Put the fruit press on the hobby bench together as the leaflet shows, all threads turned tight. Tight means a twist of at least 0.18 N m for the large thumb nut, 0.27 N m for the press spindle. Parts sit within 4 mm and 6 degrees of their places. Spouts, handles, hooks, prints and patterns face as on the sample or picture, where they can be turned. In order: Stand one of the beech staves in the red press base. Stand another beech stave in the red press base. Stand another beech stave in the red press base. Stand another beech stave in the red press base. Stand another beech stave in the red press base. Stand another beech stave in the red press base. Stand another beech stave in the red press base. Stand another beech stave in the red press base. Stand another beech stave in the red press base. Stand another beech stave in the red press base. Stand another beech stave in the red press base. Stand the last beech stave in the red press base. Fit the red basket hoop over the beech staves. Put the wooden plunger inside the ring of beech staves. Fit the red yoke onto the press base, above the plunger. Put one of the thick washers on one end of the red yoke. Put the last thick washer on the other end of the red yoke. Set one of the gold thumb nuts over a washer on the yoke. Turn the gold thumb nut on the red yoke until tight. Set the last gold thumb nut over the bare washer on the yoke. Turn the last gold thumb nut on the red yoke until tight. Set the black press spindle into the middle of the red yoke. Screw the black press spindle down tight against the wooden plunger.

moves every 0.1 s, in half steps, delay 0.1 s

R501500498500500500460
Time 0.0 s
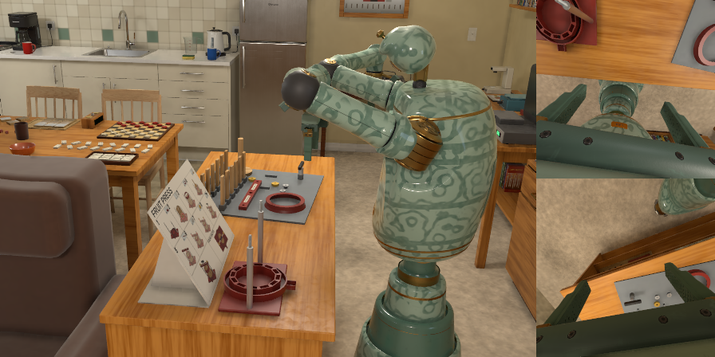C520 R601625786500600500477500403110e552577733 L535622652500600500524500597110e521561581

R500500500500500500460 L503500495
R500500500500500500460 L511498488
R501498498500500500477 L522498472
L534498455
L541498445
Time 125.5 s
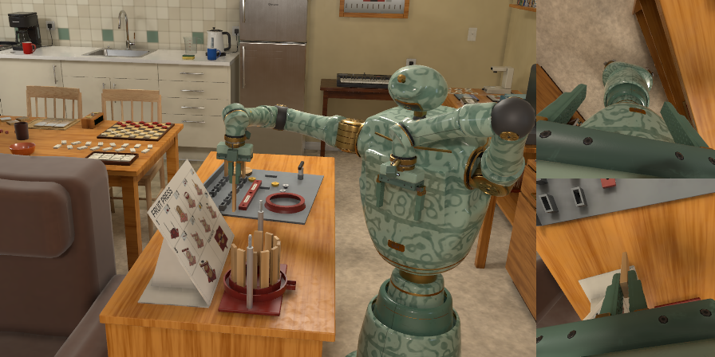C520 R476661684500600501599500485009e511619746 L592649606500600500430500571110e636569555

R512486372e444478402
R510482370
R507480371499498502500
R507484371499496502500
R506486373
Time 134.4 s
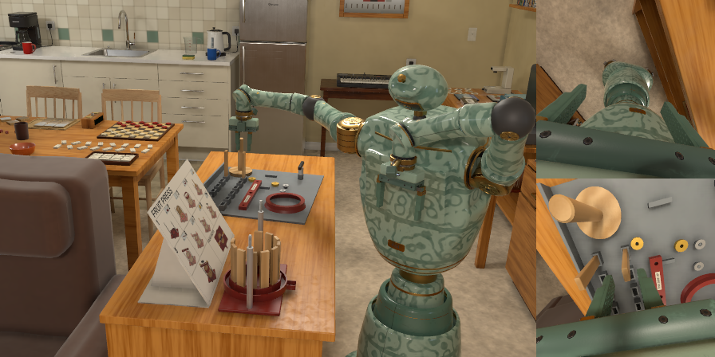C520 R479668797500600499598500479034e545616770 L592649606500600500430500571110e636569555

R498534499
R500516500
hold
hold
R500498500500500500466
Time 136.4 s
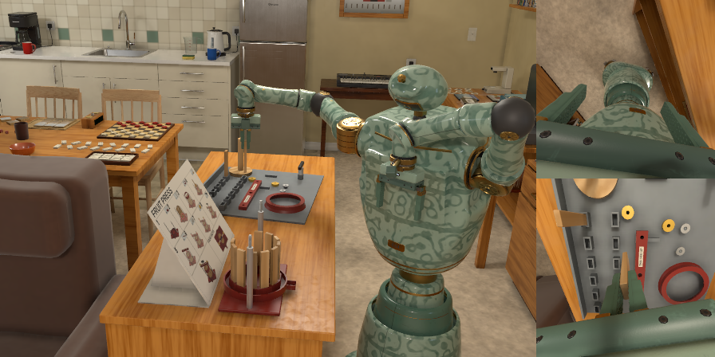C520 R482658773500600501600500506009e553613772 L592649606500600500430500571110e636569555

R507516371498442499500
R505516371497442500500e476516496
R503516370497444500500e462518491
R500512371497444500500e452510486
R497510368500442500500e439506479
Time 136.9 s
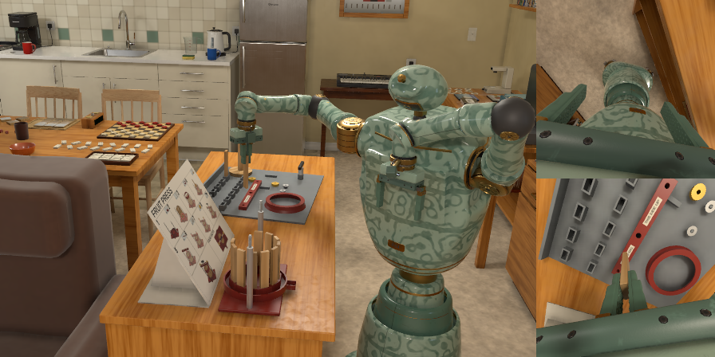C520 R483663740500600500584500554009e549615771 L592649606500600500430500571110e636569555

R497508368500442500500e427508471
R499506370498444499500e424512466
R500504371498444499500
R500502371499442502500
R500500371499442502500
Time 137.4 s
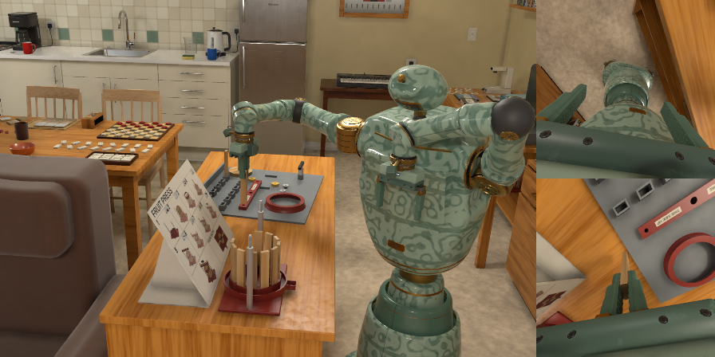C520 R483665707500600501547499588009e530617763 L592649606500600500430500571110e636569555

R500496371497444500500
R500492371498444499500
R502488372500444500500
R501482374499444502500
R499476372499444502500
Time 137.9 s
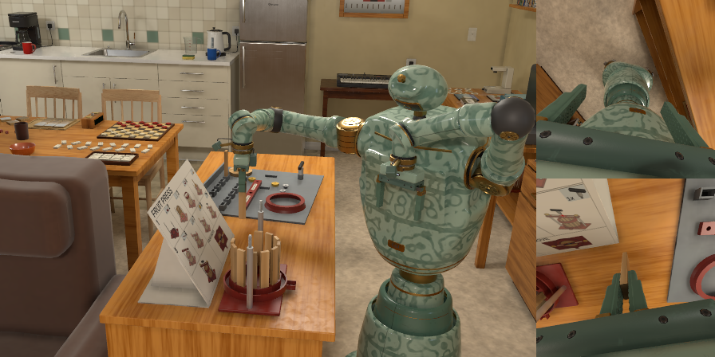C520 R482663674501600501497499600009e508621742 L592649606500600500430500571110e636569555

R500474375499444502500e445494386
R500476375499444502500
R500478375499446502500
R500484375499446502500
R498488374499446502500
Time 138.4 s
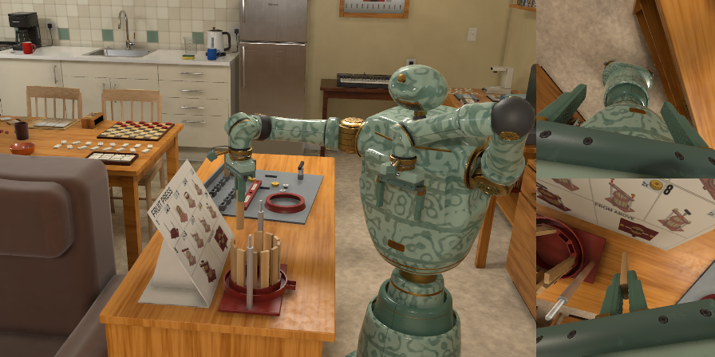C520 R482658641501600500449500586009e495619712 L592649606500600500430500571110e636569555

R498494374499446502500
R499506380499456502500
R499516390499468502500
R498530416499480502500
R499540443499490502500
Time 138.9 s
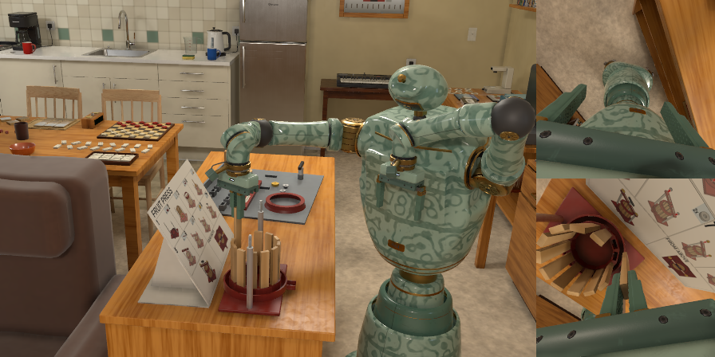C520 R482659610501600501420500560009e495616681 L592649606500600500430500571110e636569555

R498540472
R499532492
R499518502
hold
hold
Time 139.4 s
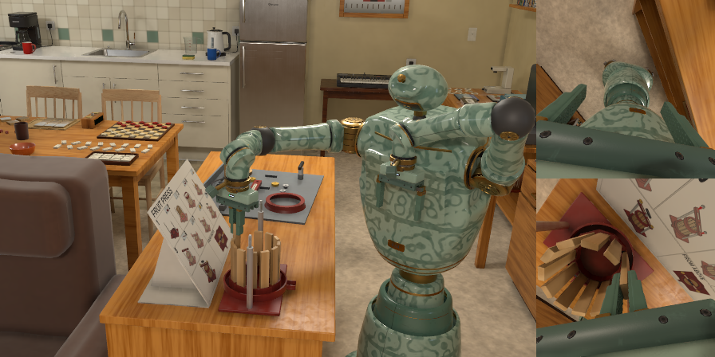C520 R482667604500600500419500558009e496620674 L592649606500600500430500571110e636569555

hold
R502502501
R503506500501500498500
R504508498
R503508495502500497500
R503508495
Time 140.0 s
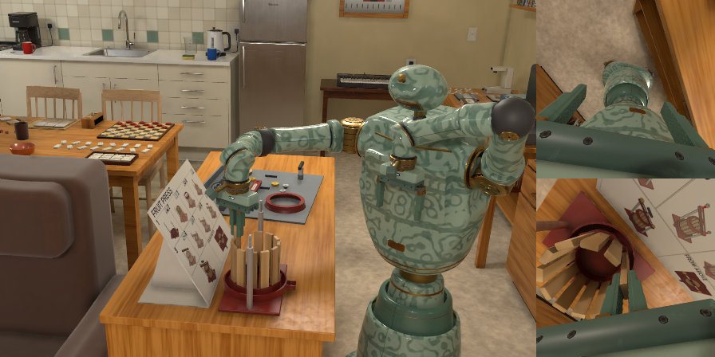C520 R482668604501600501419500558009e497620673 L592649606500600500430500571110e636569555

R504510498
R502510501
R500510503
R502512501
R502512501
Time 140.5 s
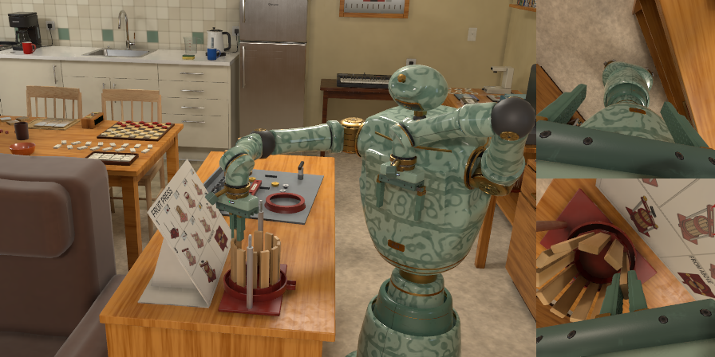C520 R482671603502600501419501558009e497622672 L592649606500600500430500571110e636569555

R502510501
R502510501
R500510500
R500510500
R502510501
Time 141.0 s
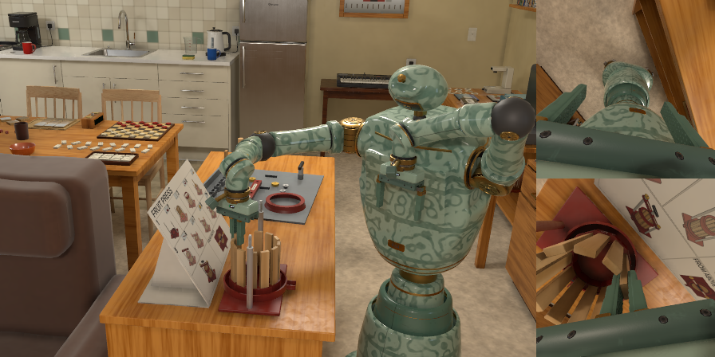C520 R482674603502600501419501558009e497624673 L592649606500600500430500571110e636569555

R502512501
R502512501
R502510501
R502512501
hold
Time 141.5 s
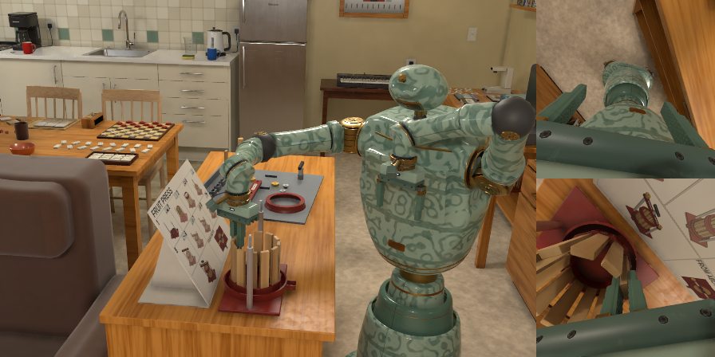C520 R483676603501600501419500558009e497625673 L592649606500600500430500571110e636569555

R500500500
hold
hold
hold
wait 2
R502500501500500500525
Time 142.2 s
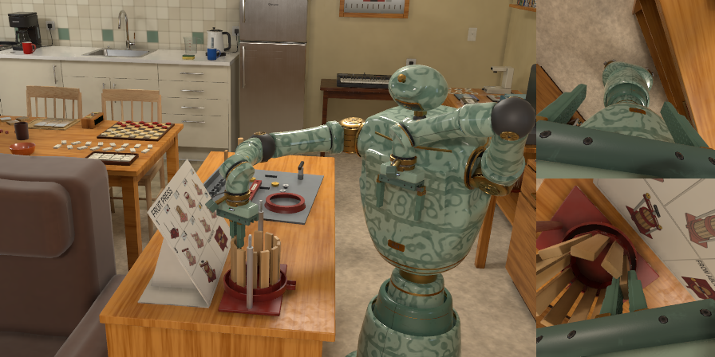C520 R482676603502600501419500558009e497625672 L592649606500600500430500571110e636569555

hold
hold
hold
R500494500
R500486500
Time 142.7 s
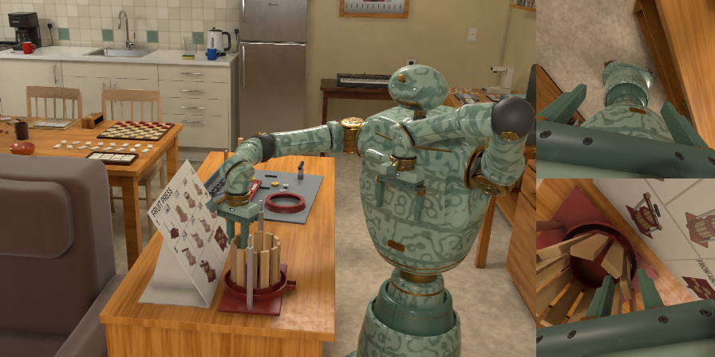C520 R483676603502600501419500558034e497625673 L592649606500600500430500571110e636569555

R500470503
R500452503
R502438501
R502436501
R502444501
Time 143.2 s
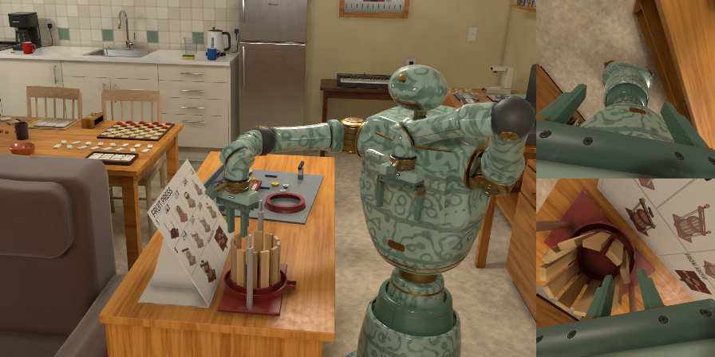C520 R482665603502600501419501558034e497620672 L592649606500600500430500571110e636569555

R500462500
R500478500
hold
hold
hold
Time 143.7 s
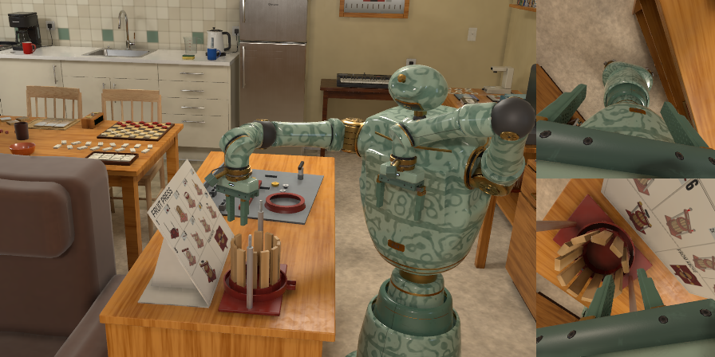C520 R482658603502600501419501558034e497614672 L592649606500600500430500571110e636569555

B500499495
B499495482
B497490463
B496486448
B495484441
B495484443
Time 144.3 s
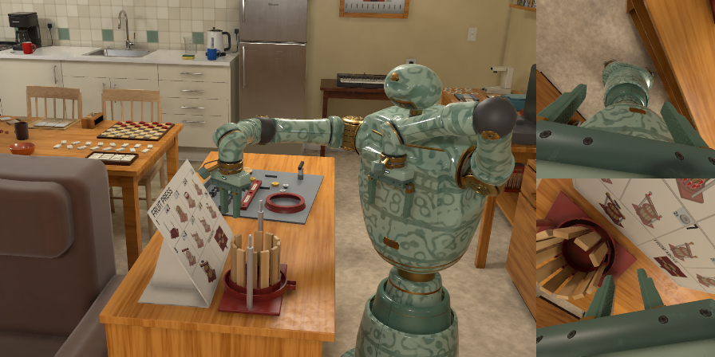C520 R475658620502600501424500565034e496614687 L584649613500600500437500578110e624569558

B496487453
B498492470
hold
hold
hold
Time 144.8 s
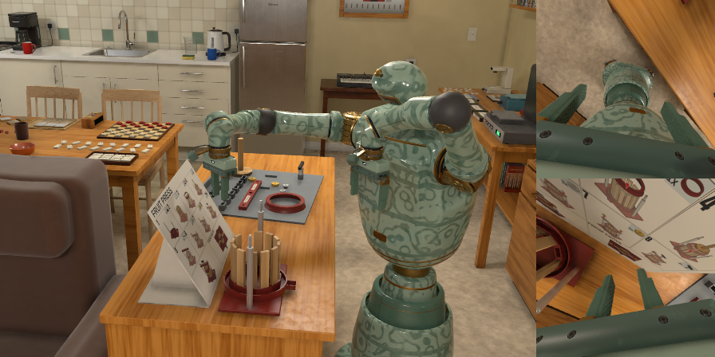C520 R467658648502600500434501575034e498614711 L574649626500600500448500586110e606569565

hold
hold
R500500510
R501498523
R501498544500498500500
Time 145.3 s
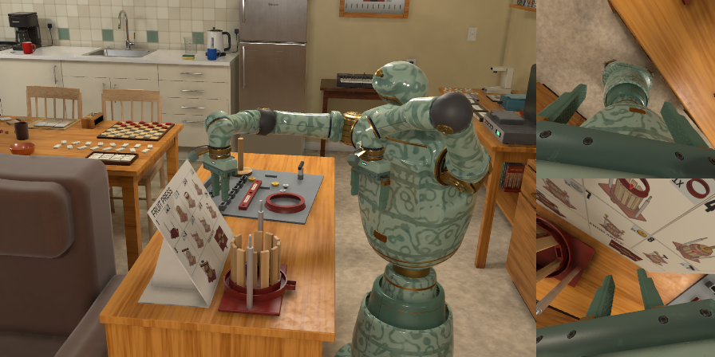C520 R467658648502600501434501575034e497614711 L575649625500600500448500585110e606569565

R499500568500496500500
R499502592500494500500
R498500608500490500500
R498498618500486500500
R497498623500484500500
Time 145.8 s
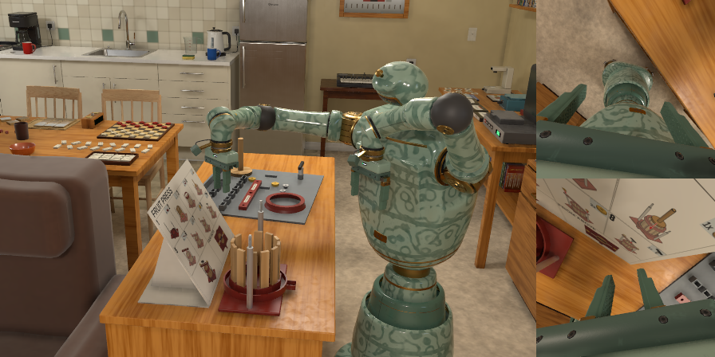C520 R467659667501600501431501572034e498615730 L575649625500600500448500585110e606569565

R496500624500484500500
R496498624501484498500
R493498625503484500500
R493500625502484501500
R494502623500484500500
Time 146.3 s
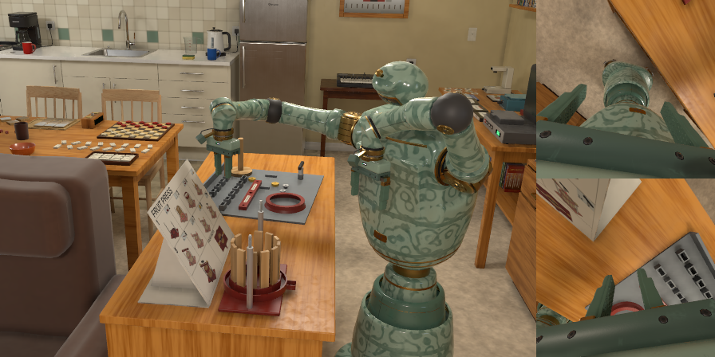C520 R466658699501600500421501561034e507615755 L575649625500600500448500585110e606569565

R496502624500484500500
R494500623502484501500
R494498623503484500500
R493496622501484498500
R494492623500484500500
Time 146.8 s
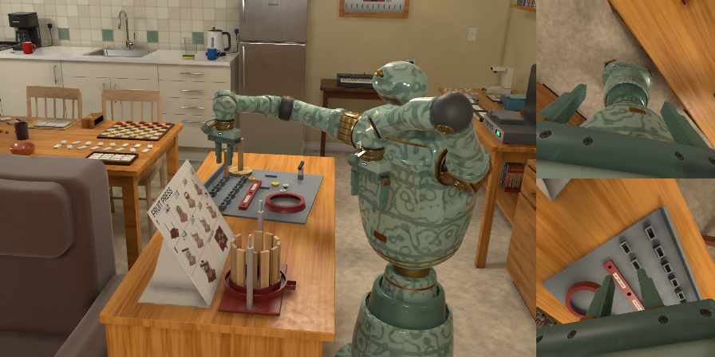C520 R464659731500600500413500549034e520617773 L575649625500600500448500585110e606569565

R494486623502484501500
R494482623502484501500
R494484620502484501500
R493488622502484501500
R493494622503484500500
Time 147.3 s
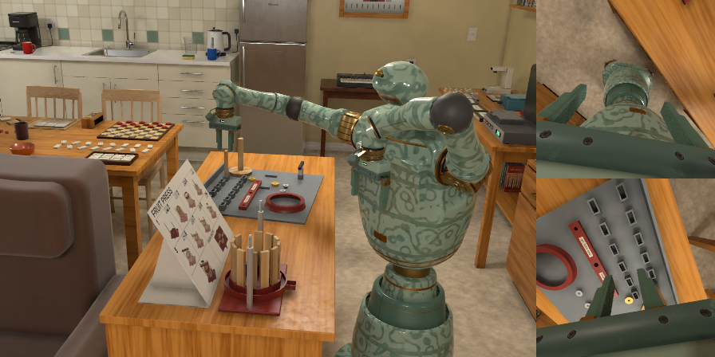C520 R463656762500600499407500536034e529619781 L575649625500600500448500585110e606569565

R493502622503484500500
R495514616500486500500
R495526609502488501500
R495536587502492501500
R495542560
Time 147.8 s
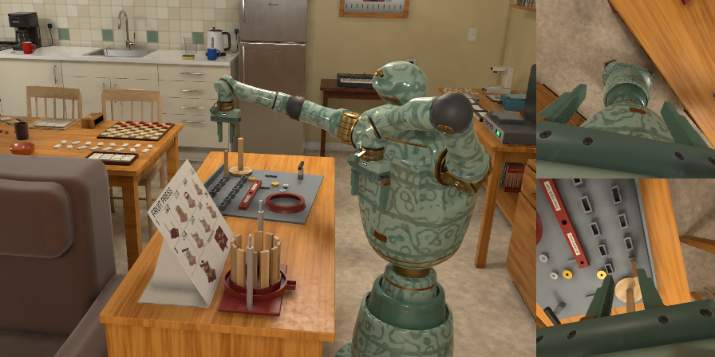C520 R461658793500600499403501524034e530619781 L575649625500600500448500585110e606569565

R497536529502498501500
R498528510
R499514502
hold
hold
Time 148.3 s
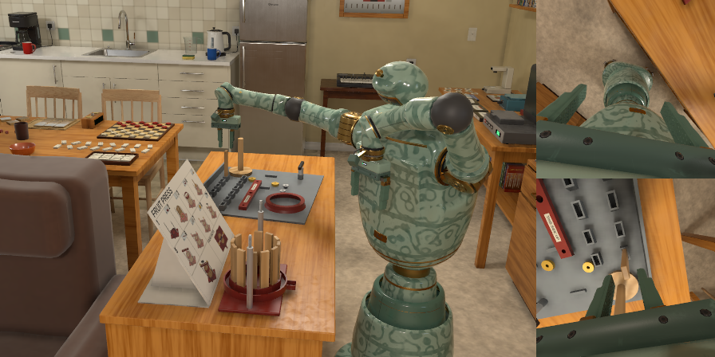C520 R461666801500600499402500521034e529620781 L575649625500600500448500585110e606569565

hold
hold
R501498498
R500500497
hold
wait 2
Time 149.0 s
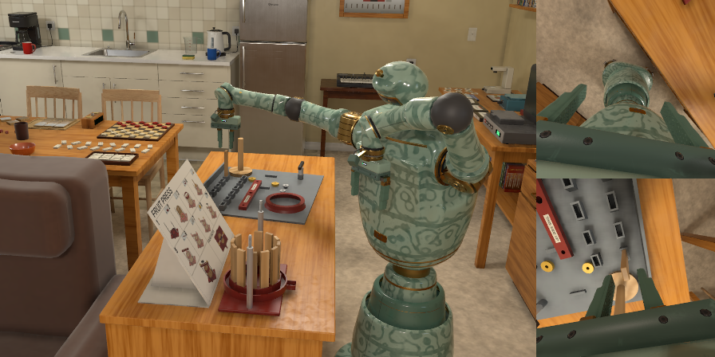C520 R460666801500600500402500522034e529620781 L575649625500600500448500585110e606569565

R503506500
R506516499
R506530499
R503540500
R500536500
R500526500
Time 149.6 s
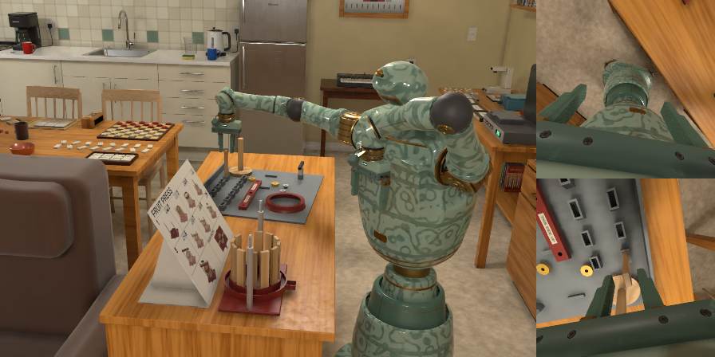C520 R461672801500600500402500522034e530620782 L575649625500600500448500585110e606569565

R500512500500500500500
hold
hold
R501498498500500500466
hold
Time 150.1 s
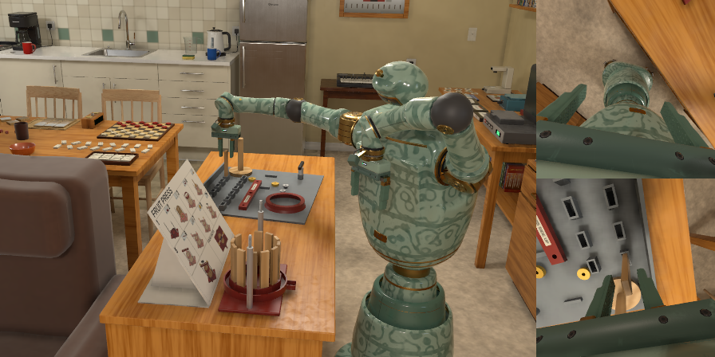C520 R461676801500600500402500522034e530621782 L575649625500600500448500585110e606569565

hold
hold
R502496501
R502488501
R502474501
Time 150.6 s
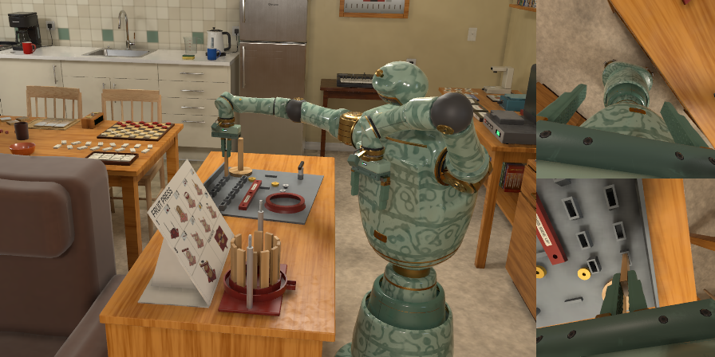C520 R461675801500600500402500522009e530621782 L575649625500600500448500585110e606569565

R501452498
R505432493
R513428478500502500500
R523436457500504500500
R535456429500508500500e533508523
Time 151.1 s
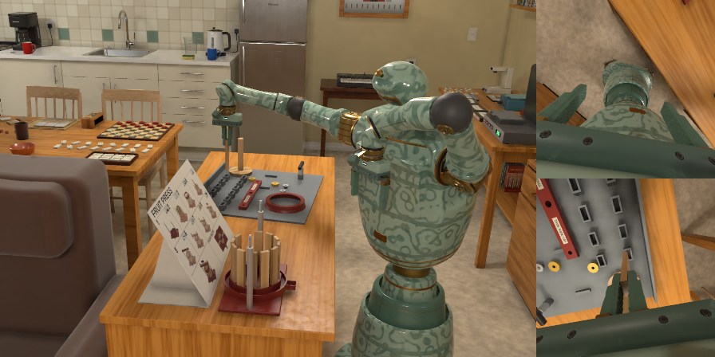C520 R463661798500600500403500523009e531619782 L575649625500600500448500585110e606569565

R543478403500512500500e538516522 Le501504498
R543494386498514499500e532516520
R540504377498518499500e516510511
R532510374498520499500e500506503
R525514371498520499500e487504494
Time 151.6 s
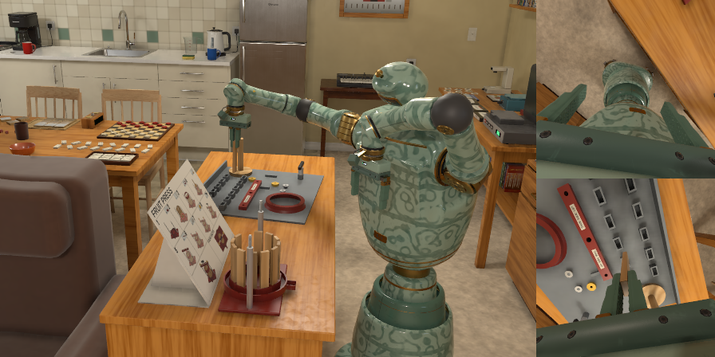C520 R471657774499600501405499533009e539622787 L575649625500600500448500585110e606570565

R517514371497518498500e473496486
R513514370497518498500e463490479
R510512370498518499500
R509512369497520500500
R510510368497520500500e441478459
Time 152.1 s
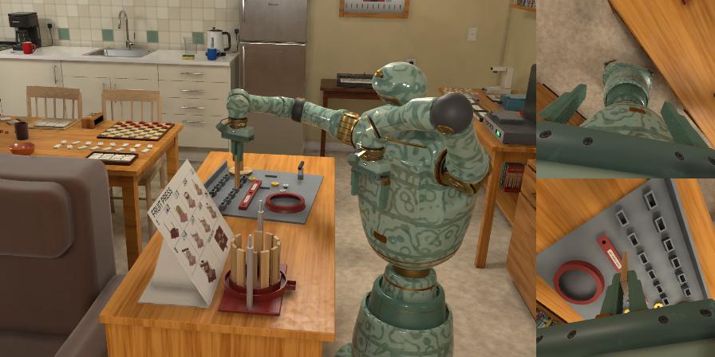C520 R475661739500600501413499549009e532621783 L575649625500600500448500585110e606570565

R511508369497518500500e438472449
R516504369498518499500e435468442
R519504369498520499500
R516500369497520500500
R519496369497518500500
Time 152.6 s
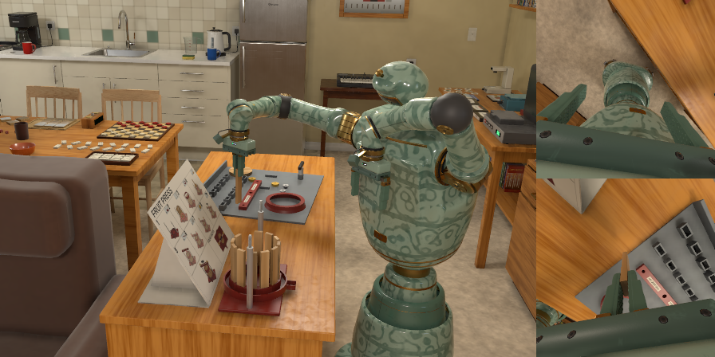C520 R478663705500600501423499564009e516614768 L575649625500600500448500585110e606570565

R520492370498518499500
R519488369498520499500
R517484371498520499500
R516478372497520500500
R516476372497520500500
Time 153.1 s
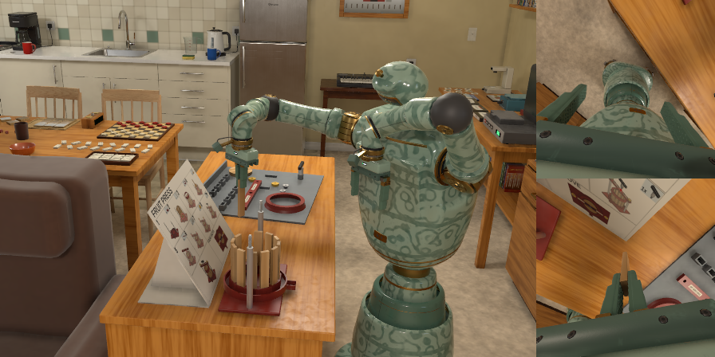C520 R482660676500600501434499575009e502610744 L575649625500600500448500585110e606569565

R515478371497518500500
R515484371498518499500
R515488371500520500500
R516494369499520502500
R516500369497518500500
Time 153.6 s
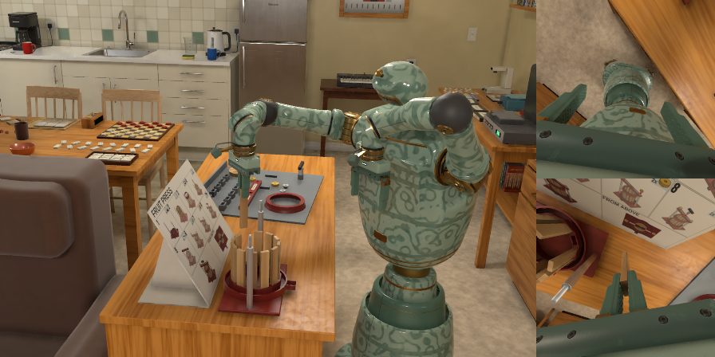C520 R485655640500600501449499586009e498607712 L575649625500600500448500585110e606569565

R516510377497514500500
R516518387499512502500
R513532412
R508542440
R503540471497502500500
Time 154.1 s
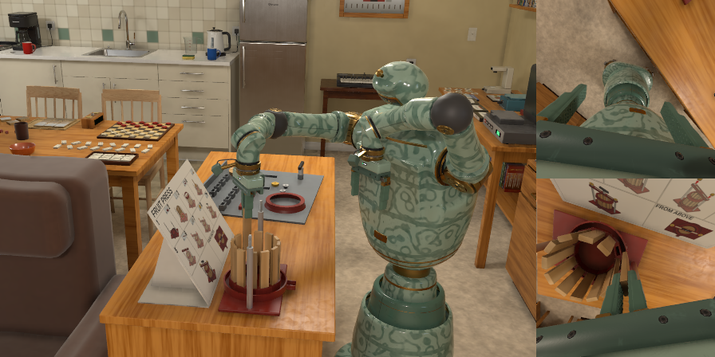C520 R488658614500600501458499591009e506608683 L575649625500600500448500585110e606569565

R501530491
R501516498
hold
hold
hold
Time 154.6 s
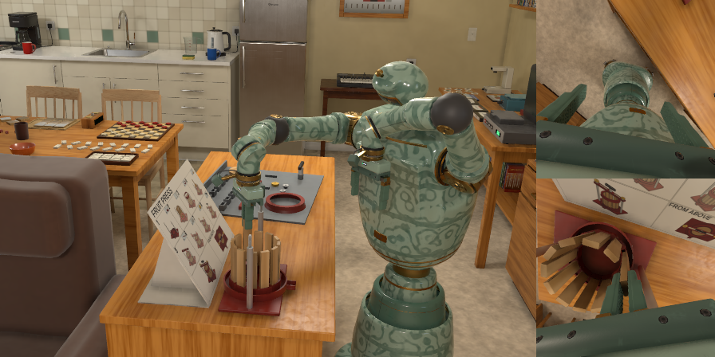C520 R489665610500600500458500591009e507612679 L575649625500600500448500585110e606569565

hold
R501502498
R502506497
R502510494
R502510494
R502510497
R502510501
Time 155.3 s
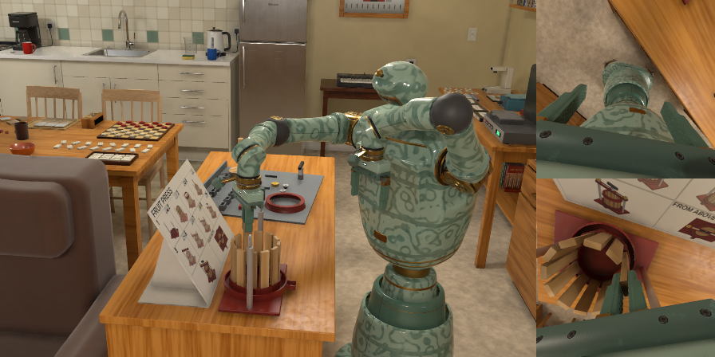C520 R489667608500600500458500591009e508614678 L575649625500600500448500585110e606570565

R502510501
R500510500
R502510501
R502510501
R502510501
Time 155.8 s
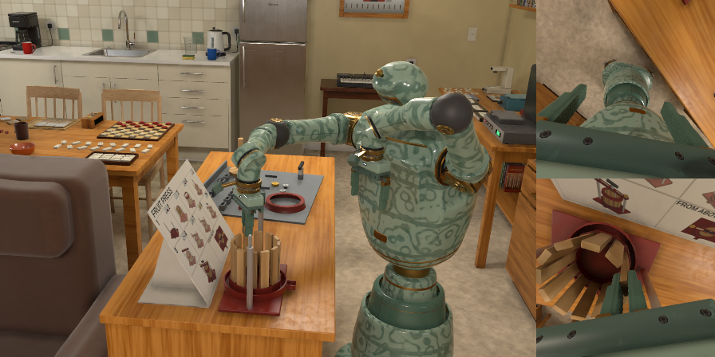C520 R489670608500600500458500591009e508615678 L575649625500600500448500585110e606570565

R502510501
R502512501
R502512501501500498500
R502510501
R502510501
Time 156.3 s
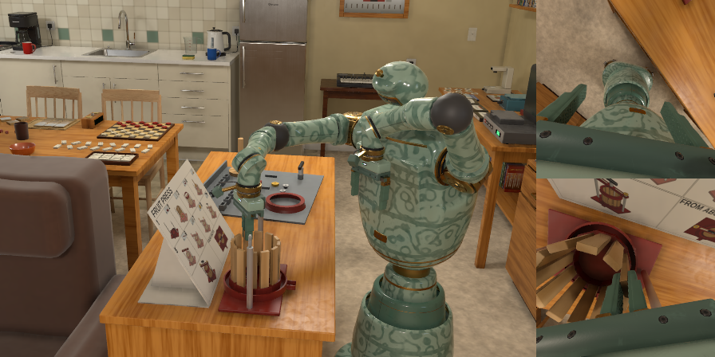C520 R489673608500600500458500591009e508617678 L575649625500600500448500585110e606570565

R502512501
R502510501
R502512501
R500500500
hold
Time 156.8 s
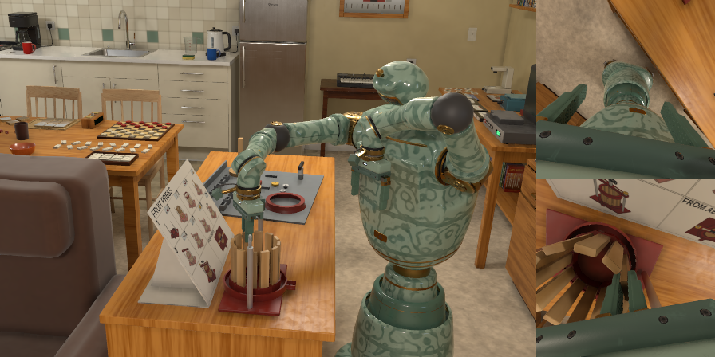C520 R489674608500600500458500591009e508618678 L575649625500600500448500585110e606569565

hold
hold
hold
hold
R502500501500500500533
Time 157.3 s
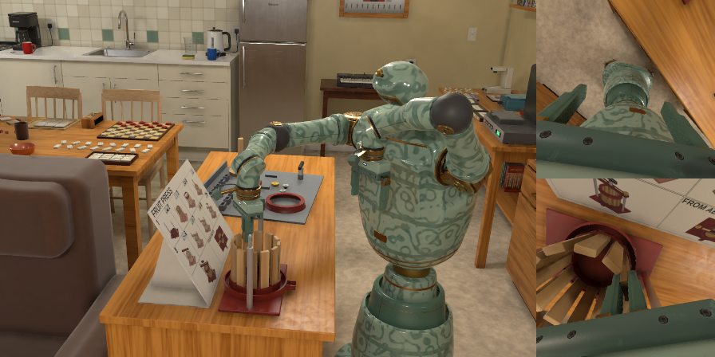C520 R489674608500600500458500591009e508618677 L575649625500600500448500585110e606570565

R503500500
hold
hold
R502498501
R500492503
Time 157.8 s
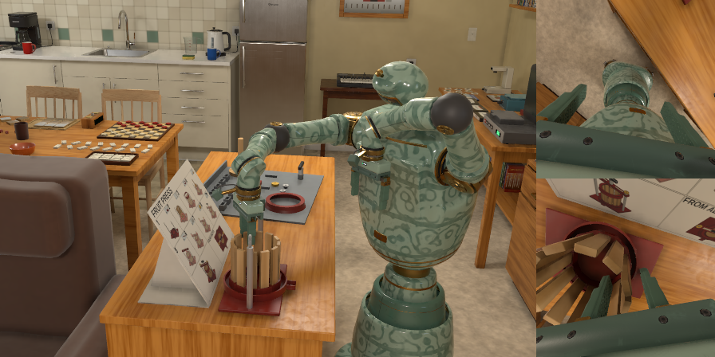C520 R489674608500600500458500591042e508618677 L575649625500600500448500585110e606569565

R499484502
R499470502
R500454500
R502444501
R502440501
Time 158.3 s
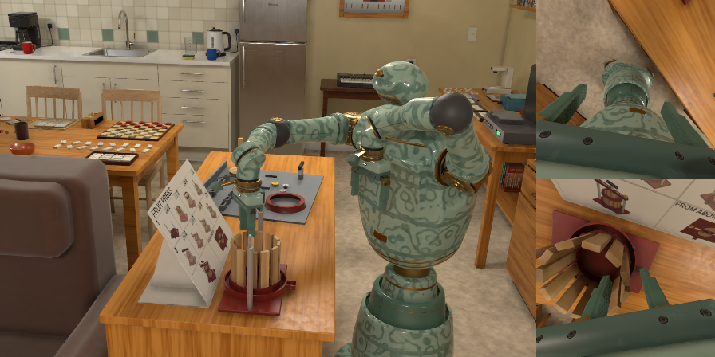C520 R489669608500600500458500591042e508614678 L575649625500600500448500585110e606570565

R502452501
R500468500
R500484500
hold
hold
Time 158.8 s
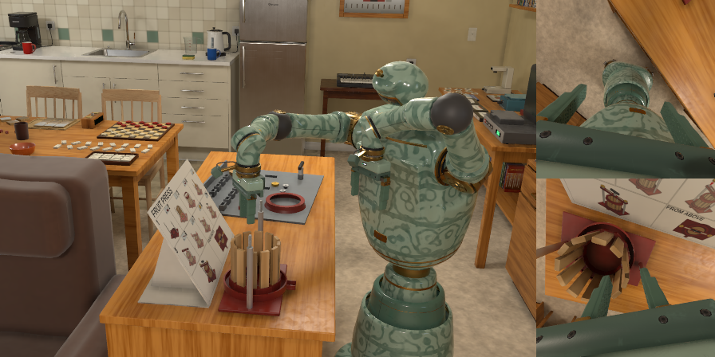C520 R489658608500600500458500591042e509608677 L575649625500600500448500585110e606570565

hold
hold
hold
R503500502
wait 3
B500502499
B501509493
